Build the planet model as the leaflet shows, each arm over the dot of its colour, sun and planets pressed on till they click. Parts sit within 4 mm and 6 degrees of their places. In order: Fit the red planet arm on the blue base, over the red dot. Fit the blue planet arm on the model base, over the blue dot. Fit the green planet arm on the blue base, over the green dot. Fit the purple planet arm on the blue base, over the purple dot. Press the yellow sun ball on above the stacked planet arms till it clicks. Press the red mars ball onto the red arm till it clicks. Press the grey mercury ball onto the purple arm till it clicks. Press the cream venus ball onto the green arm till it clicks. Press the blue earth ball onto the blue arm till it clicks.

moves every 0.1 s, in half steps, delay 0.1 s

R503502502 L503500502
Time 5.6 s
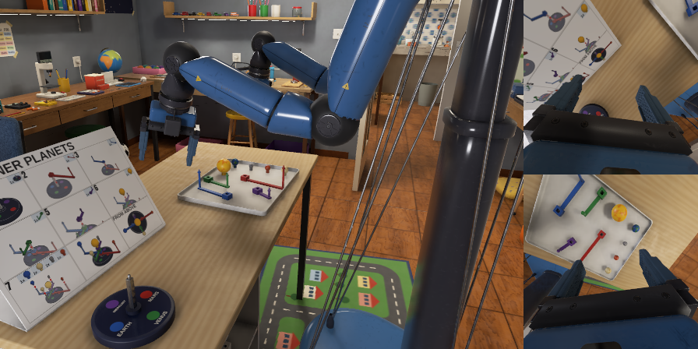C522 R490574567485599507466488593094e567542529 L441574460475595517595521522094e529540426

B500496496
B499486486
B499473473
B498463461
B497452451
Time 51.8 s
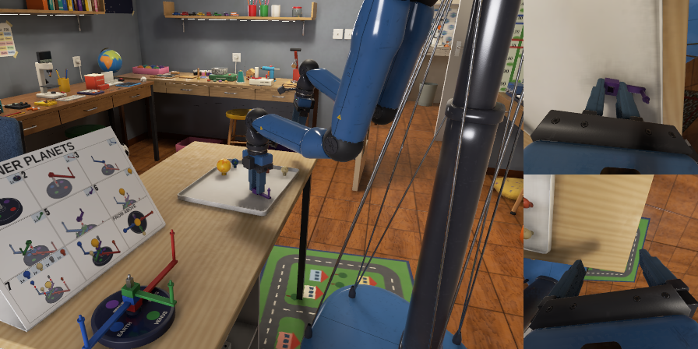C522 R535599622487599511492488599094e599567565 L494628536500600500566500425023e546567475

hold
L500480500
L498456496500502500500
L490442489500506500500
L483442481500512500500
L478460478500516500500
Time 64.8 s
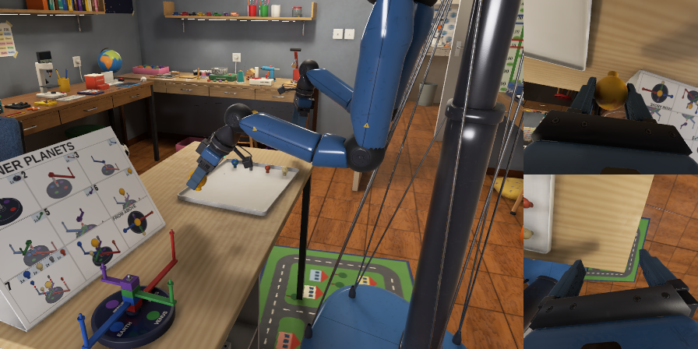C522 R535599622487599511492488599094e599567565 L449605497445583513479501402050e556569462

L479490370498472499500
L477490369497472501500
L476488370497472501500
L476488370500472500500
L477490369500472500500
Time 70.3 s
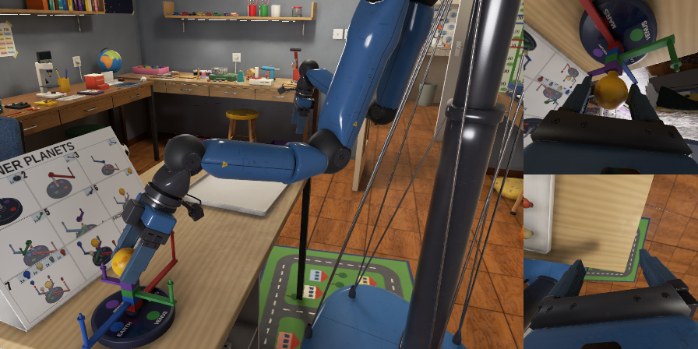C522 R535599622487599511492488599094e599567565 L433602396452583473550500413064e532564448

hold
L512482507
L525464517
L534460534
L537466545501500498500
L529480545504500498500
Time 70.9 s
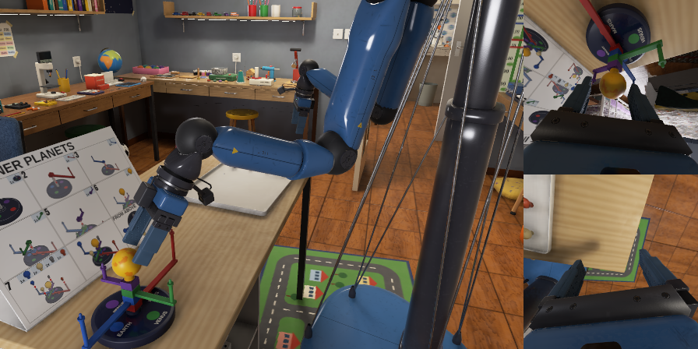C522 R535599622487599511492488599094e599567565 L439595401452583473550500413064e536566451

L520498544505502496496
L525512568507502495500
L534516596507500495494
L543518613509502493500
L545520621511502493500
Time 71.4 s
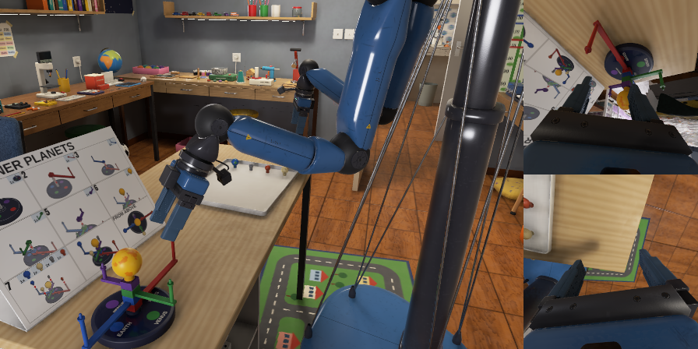C522 R534599622487599511492488599094e599567565 L447595421455586478550503413059e545568457

L547520622513502494497
L545522621514502492494
L545522621514502492500
L544522623511504493500
L544520623511504493500
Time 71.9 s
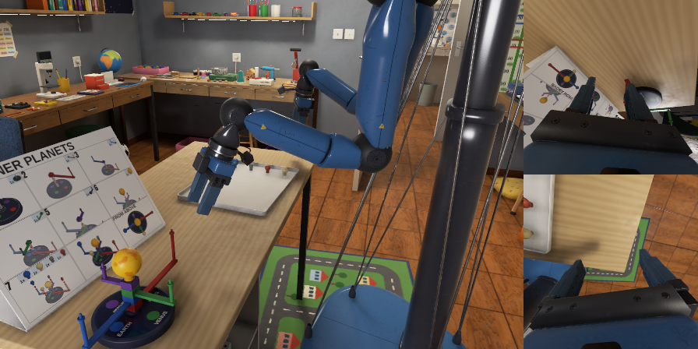C522 R535599622487599511492488599094e599567565 L460600455461591488549509413052e559569461

L546520624514502492495
L546522624514502492500
L546522624513502494500
L546520624513502494500
L546520624514504492495
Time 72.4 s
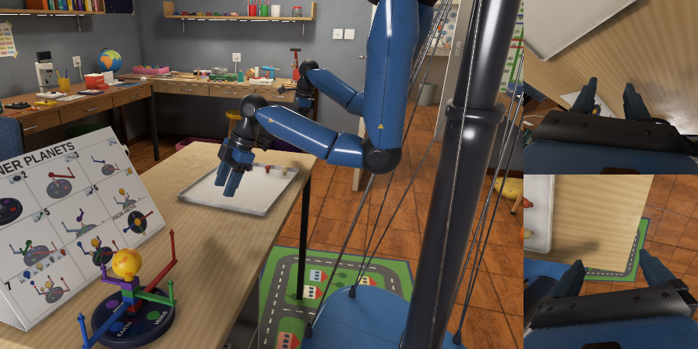C522 R535599622487599511492488599094e599567565 L473605490466594498548515414047e563569459

L546520624514504492500
L546520624512502491500
L545520626512502491500
L545518626514502492495
L546518624514502492500
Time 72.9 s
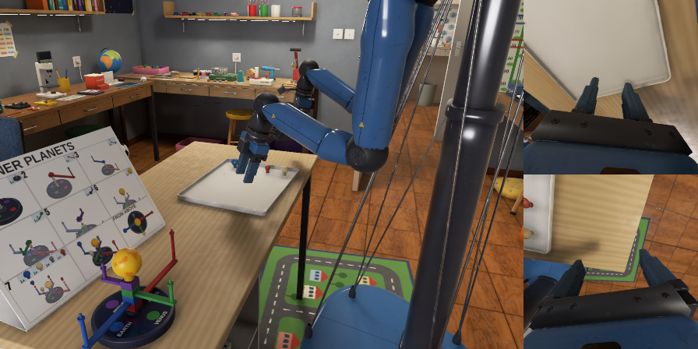C522 R535599622487599511492488599094e599567565 L485610524473596509547521415037e557569461

L546520627514502492497
L546518627514502492500
L545518626514502492500
L545518621513502494500
L542516615511504493496
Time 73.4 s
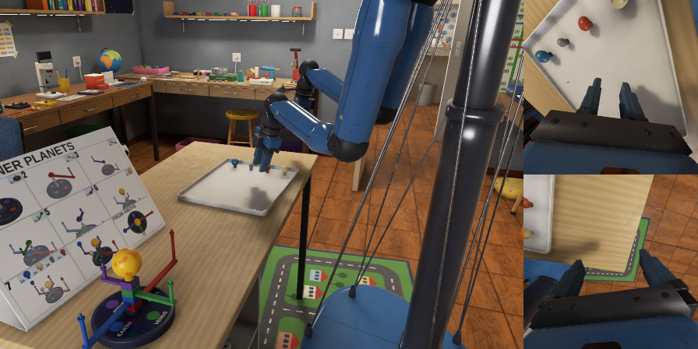C522 R535599622487599511492488599094e599567565 L498615558480596520548528417034e549568475

L535514602511502493500
L529510582510502494500
L518506548
hold
hold
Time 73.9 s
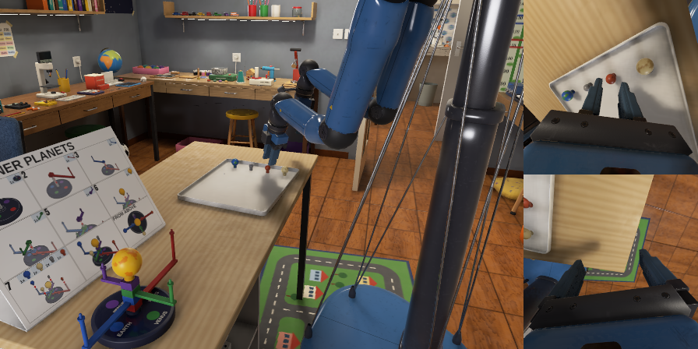C522 R535599622487599511492488599094e599567565 L506617579484595527548531418030e546564489

hold
hold
L499502502
hold
L499502502
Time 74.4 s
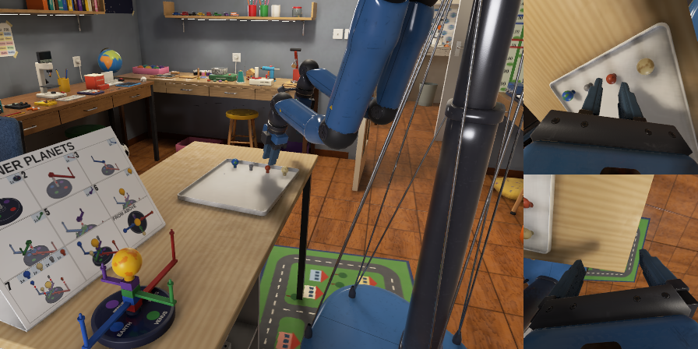C522 R535599622487599511492488599094e599567565 L505617579484595527547532418030e546564489

L499502502
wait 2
L497524505500498500500
L494544510
L494546510
L495538509
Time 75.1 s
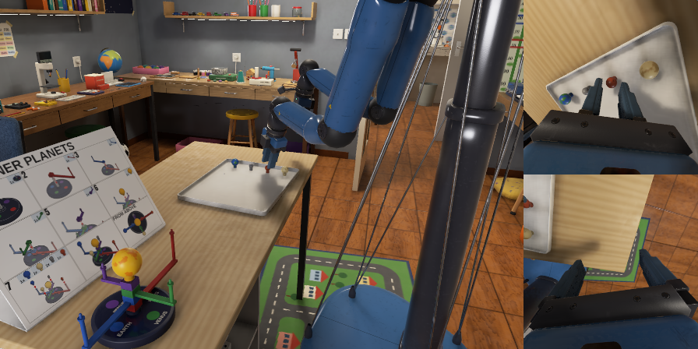C522 R535599622487599511492488599094e599567565 L505622580484595527548532418030e545563491

L497522505
hold
hold
L501502498500500500481
L500502500
hold
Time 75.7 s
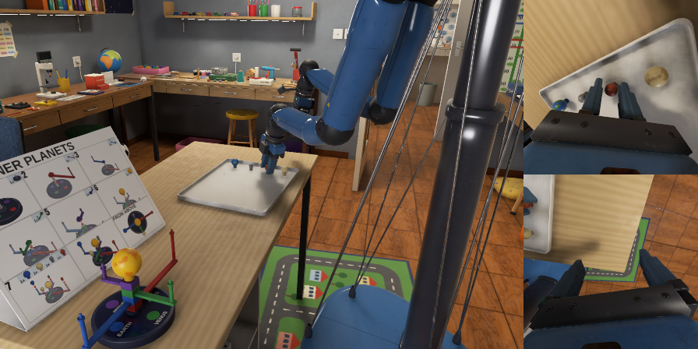C522 R535599622487599511492488599094e599567565 L504627581484595527548532418030e544562492

hold
hold
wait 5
L503502499
hold
hold
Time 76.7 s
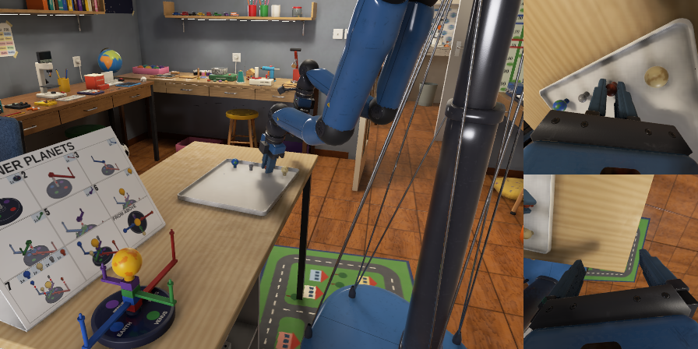C522 R535599622487599511492488599094e599567565 L504627581484595527548532418018e544563492

hold
L498480499
L498456496500498500500
L495450485500494500500
L489456471500488500500
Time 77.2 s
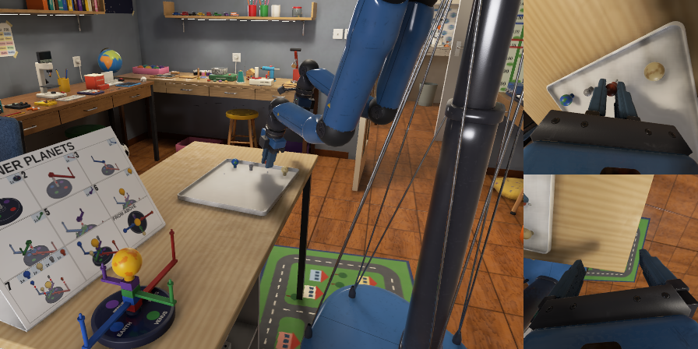C522 R535599622487599511492488599094e599567565 L504620581483595527549532419018e544563491

L485472461500484500500
L481486454500480500500
L471490430498468499500
L461488405498458499500
L455488390500452500500
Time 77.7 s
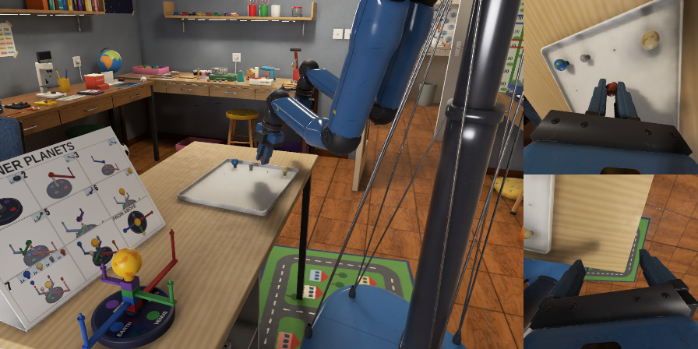C522 R535599622487599511492488599094e599567565 L498613565478595523566531432018e546566483

L455486383499448502500
L454486380497448501500
L453488382498448499500
L453488382499448502500
L454486380499448502500
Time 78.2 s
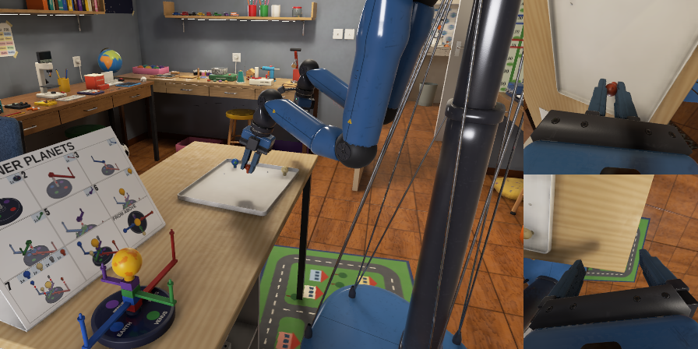C522 R535599622487599511492488599094e599567565 L485609533471595510591531472018e552569468

L454486380497448501500
L456486381497448501500
L456486381498448499500
L456486381498448499500
L456486381497448501500
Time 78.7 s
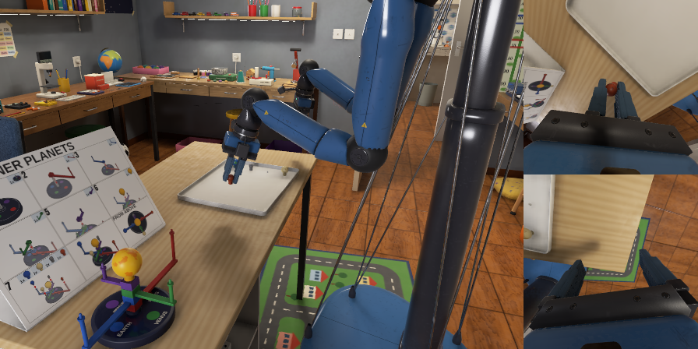C522 R535599622487599511492488599094e599567565 L473604500470595495593531518018e556569462

L456486381497448501500
L457486380497448501500
L456486381497448501500
L456486384497448501500
L459486388497452501500
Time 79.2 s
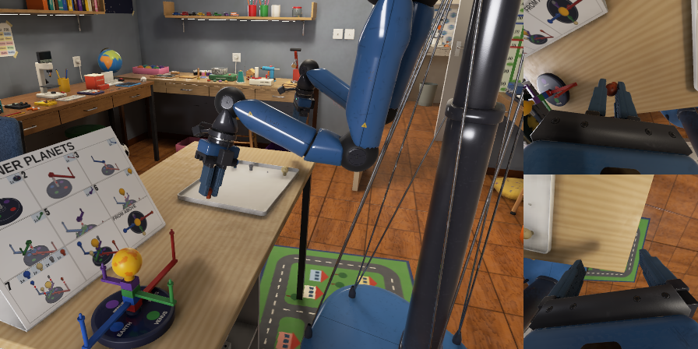C522 R535599622487599511492488599094e599567565 L462600467476595480573531561018e551569463

L464488403500458500500
L471490418500464500500
L477492433497470501500
L479494441497474501500
L479496441500474500500
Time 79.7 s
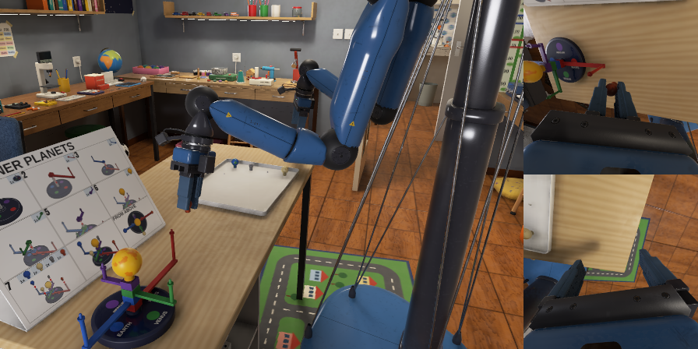C522 R535599622487599511492488599094e599567565 L453596443485595473547531583018e539567461

L479498441500474500500
L483504453498480499500
L490510469498488499500
L495508485499494502500
hold
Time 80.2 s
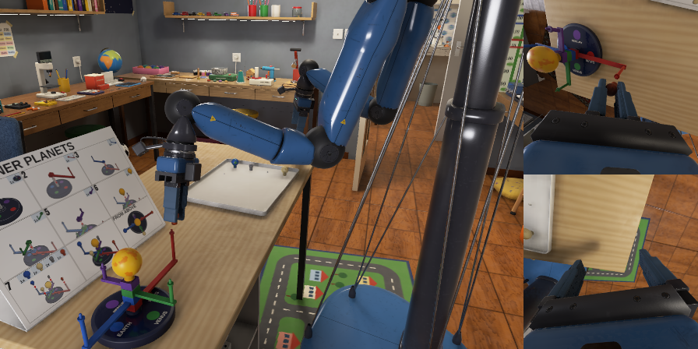C522 R534599622487599511492488599094e599567565 L449597431491595470531531590018e531565458

L502502501
hold
L500504500
L495512501
L491522504499500497500
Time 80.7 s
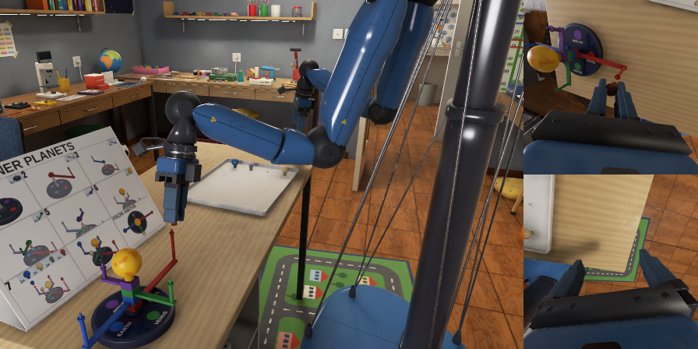C522 R535599622487599511492488599094e599567565 L449597431490595470531532590018e531565458

L493520505
L498514503499500502500
L501510503496500502500
L502510504495500501500
L501514503496500502500
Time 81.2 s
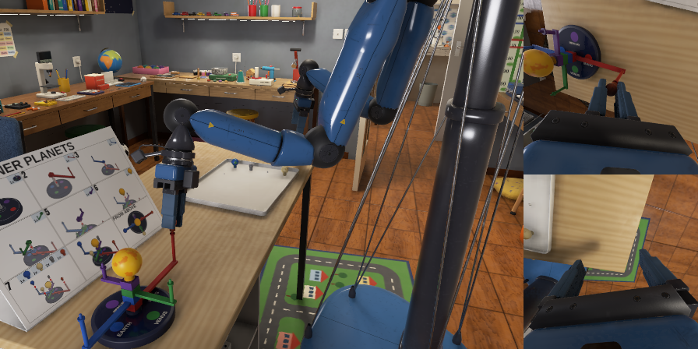C522 R535599622487599511492488599094e599567565 L448601432490594468531534589018e531565458

L502516501497500501500
L502512501
hold
hold
L499508495
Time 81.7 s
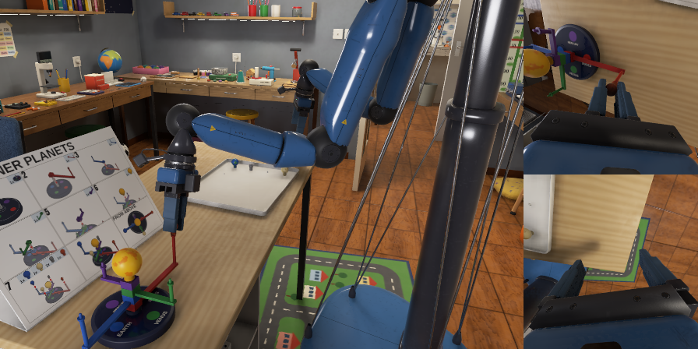C522 R535599622487599511492488599094e599567565 L448604432490593466531536588018e532565459

L497516489499500502500
L496518486
L496520484497500501500
L497520482
L495522481
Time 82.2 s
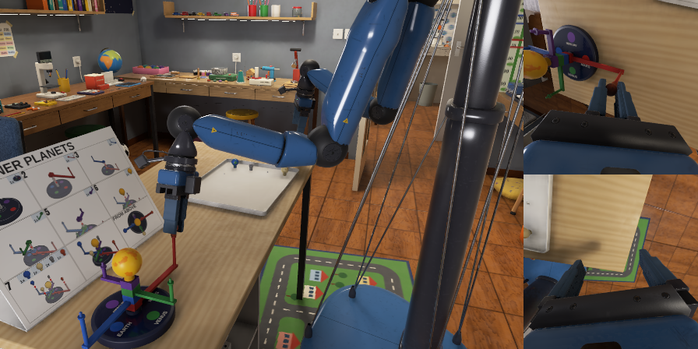C522 R535599623487599511492488599094e599567566 L448605432489593466531535588018e532565459

hold
L494520478
hold
hold
L496514484
